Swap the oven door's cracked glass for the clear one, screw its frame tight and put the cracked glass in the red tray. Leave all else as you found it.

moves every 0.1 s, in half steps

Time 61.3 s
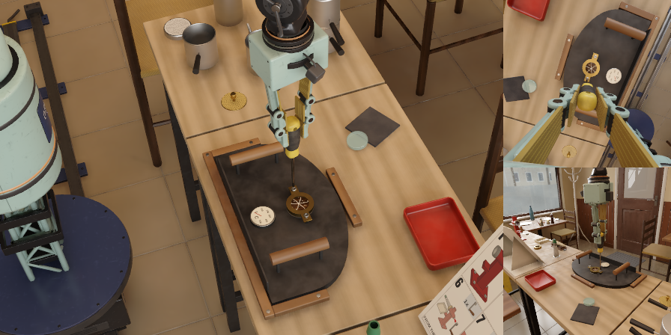C550 R496801523500600500413500451031e413638554

R500500500500582500500
R501500498500582500500
R501500498500584500500
R500500500500582500500
R500502500500582500500
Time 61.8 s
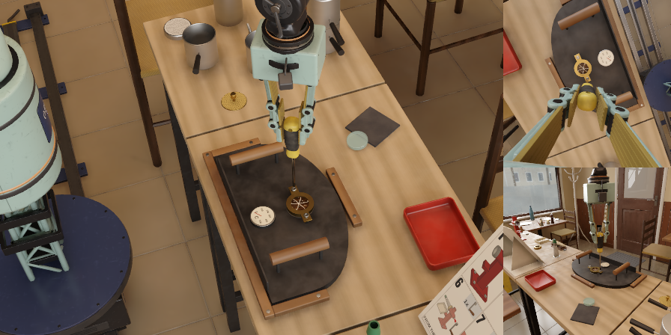C550 R496801522500600500405500531031e413638554

R500502500500584500500
R501500498500584500500
R501500498500582500500
R501502498500580500500
R500502500500556500500
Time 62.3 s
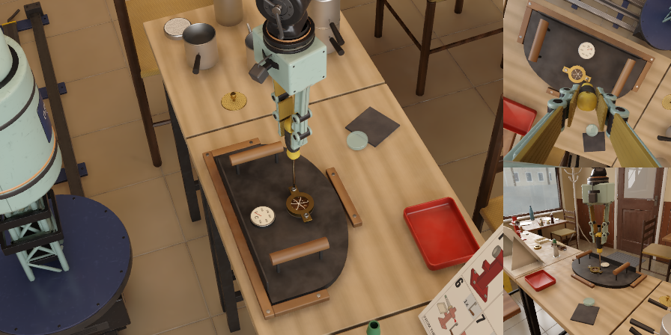C550 R496801522500600500452500588031e413639554

hold
R500498500500504500500
R500498500
hold
hold
R498506499
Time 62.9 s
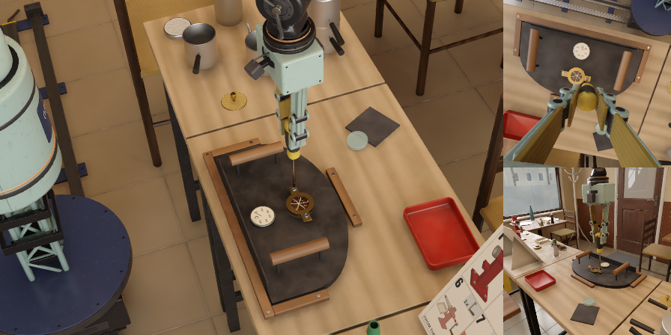C550 R496801522500600500462500592031e413639554

R497512501
R497512501500474500500
R499504502500440500500
R500504500500420500500
R500504500500416500500
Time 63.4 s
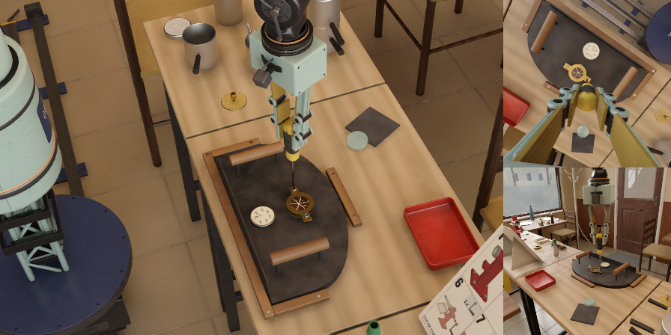C550 R496802522500600500427500569031e414639554

R500504500500414500500
R500504500500414500500
R500504500499414502500
R500504500499414502500
R500504500500414500500
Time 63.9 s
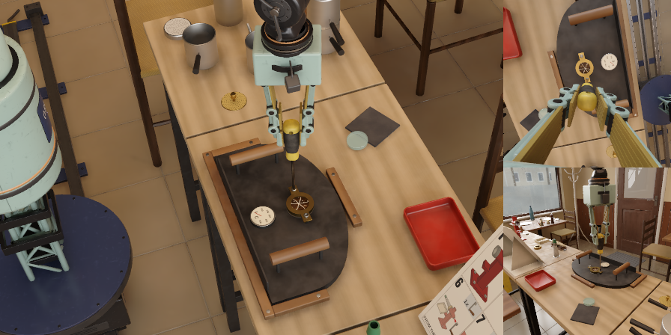C550 R496802522500600500400500499031e414639554

R500504500500414500500
R500504500499414502500
R500504500499414502500
R500504500500414500500
R500504500500414500500
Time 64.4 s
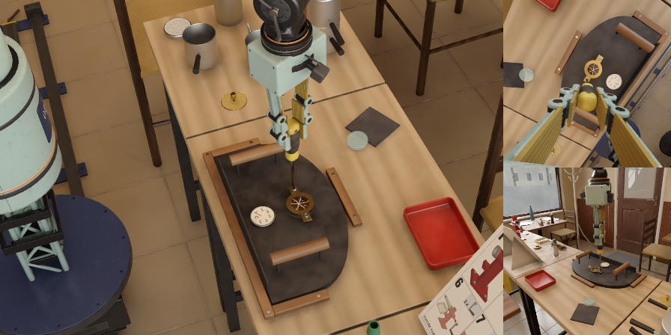C550 R495802522500600500429500429031e413639554

R500504500500414500500
R500504500499414502500
R500504500500414500500
R500504500500414500500
R500504500500414500500
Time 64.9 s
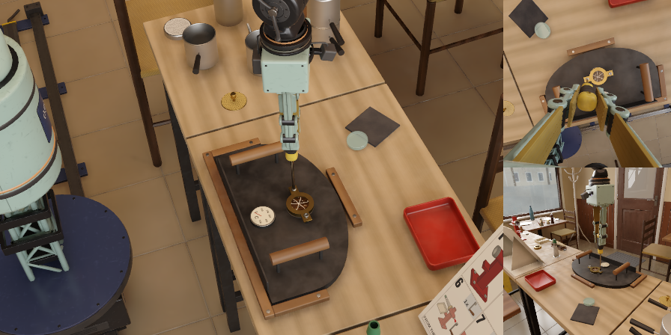C550 R495802522500600500499500400031e413639554

R501504498499414502500
R501504498500414500500
R500504500500414500500
R500504500500414500500
R500504500499414502500
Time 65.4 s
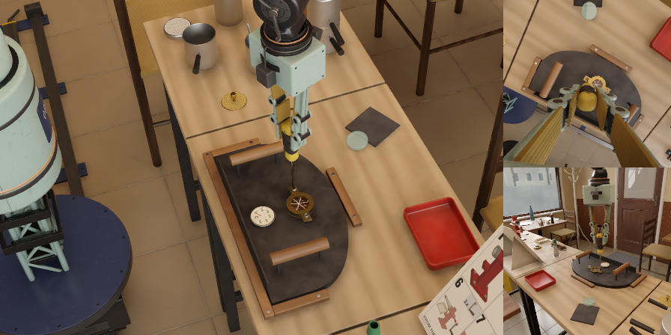C550 R495802522500600500569500428031e413639554

R500504500500414500500
R500504500500414500500
R500504500500414500500
R501504498499414502500
R501504498499414502500
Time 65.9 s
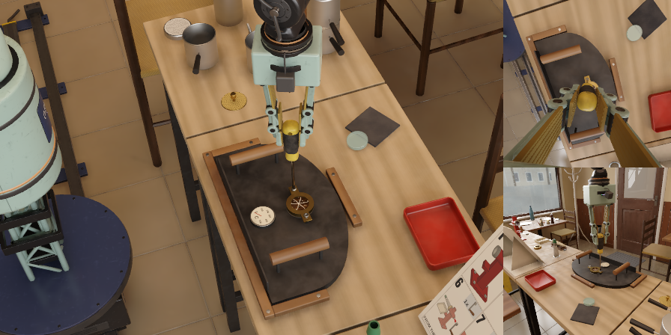C550 R495802522500600500600500496031e413639554

R500504500500414500500
R500504500500414500500
R500498500500432500500
R500490500500464500500
R500486500500508500500
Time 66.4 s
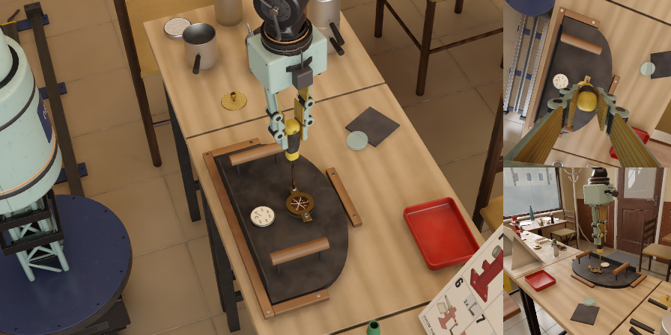C550 R495802522500600500588500548031e413638554

R501490498500550500500
R501498498500574500500
R500500500500582500500
R499498502500582500500
R499500502500582500500
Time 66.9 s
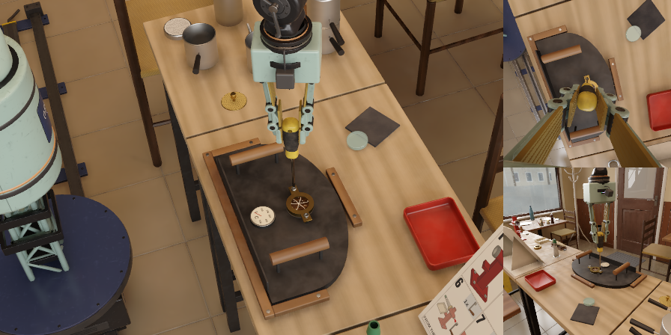C550 R495800522500600500598500482031e412638554

R500500500500582500500
R500500500500582500500
R500498500500582500500
R499500502500582500500
R499500502500582500500
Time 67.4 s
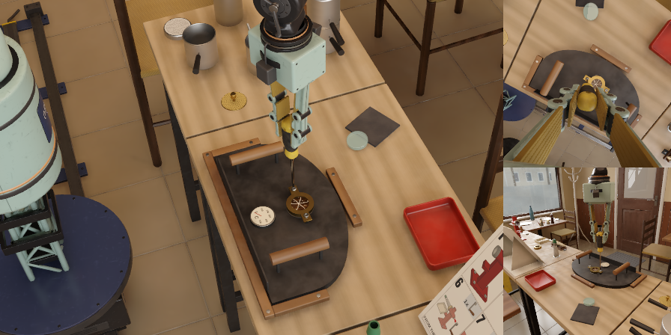C550 R495800522500600500559500420031e412638554

R500500500500582500500
R500500500500582500500
R500500500500584500500
R500500500500584500500
R500498500500582500500
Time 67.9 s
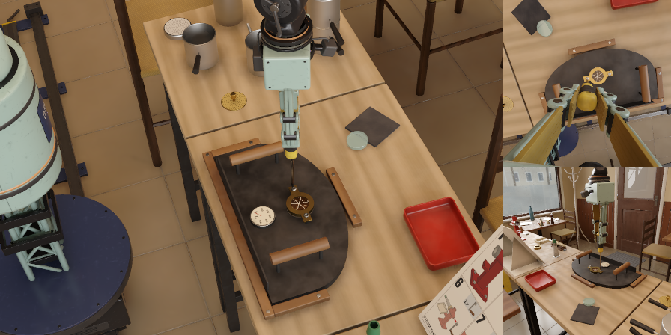C550 R495800522500600499495499400031e413638555

R502500501501582498500
R501500503501582498500
R499500502500584500500
R500498500500582500500
R503500499500582500500
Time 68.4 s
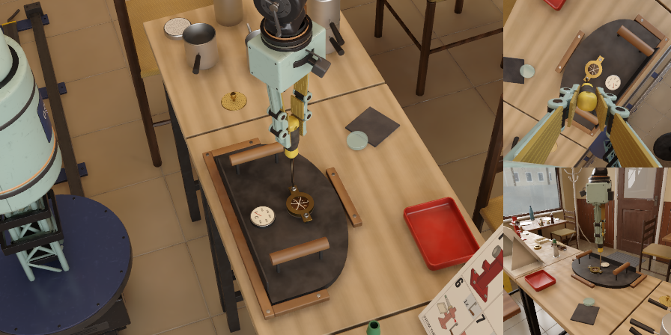C550 R495800522500600500423500436031e412638555

R502500501500582500500
R500500500500582500500
R500498500500582500500
R500500500501584498500
R500502500500584500500
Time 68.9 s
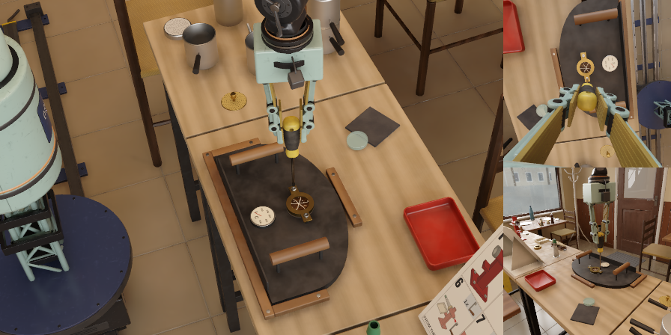C550 R496801523500600500400500507031e413638555

R500502500500584500500
R503500499500582500500
R501500498500582500500
R500500500500582500500
R500502500501584498500
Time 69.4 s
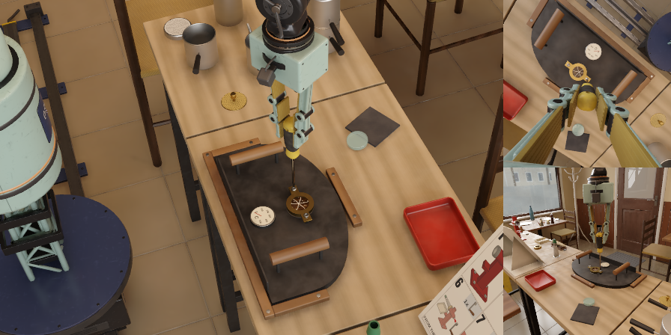C550 R496801522500600500432500573031e413638554

R500500500500582500500
R498500499500562500500
R500500500500528500500
hold
R500500500500500500500
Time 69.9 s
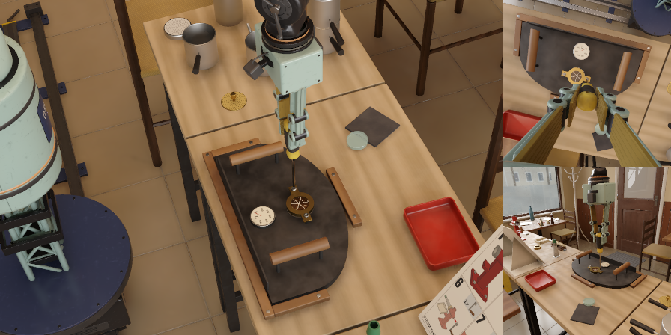C550 R496801522500600500461500592031e413638554

R500500500500502500500
hold
hold
R500504500
R500510500
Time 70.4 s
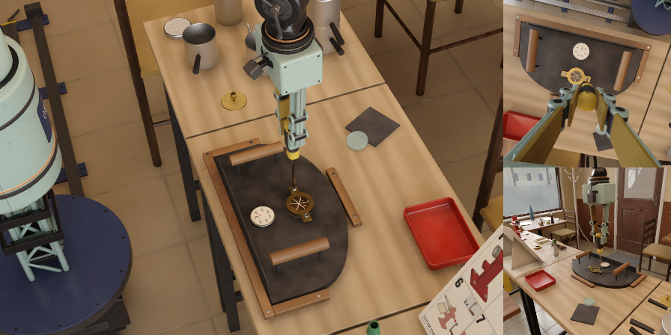C550 R496801522500600500462500593031e413639554

R500512500500480500500
R500506500500446500500
R500504500500424500500
R500504500500416500500
R500504500500414500500
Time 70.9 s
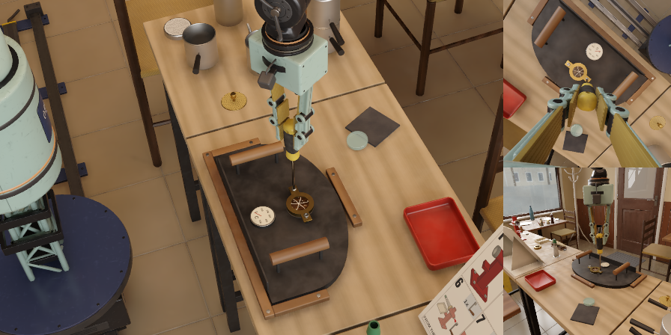C550 R496802522500600500420500560031e414639554

R500504500500414500500
R500504500500414500500
R500504500500414500500
R500504500500414500500
R500504500500414500500
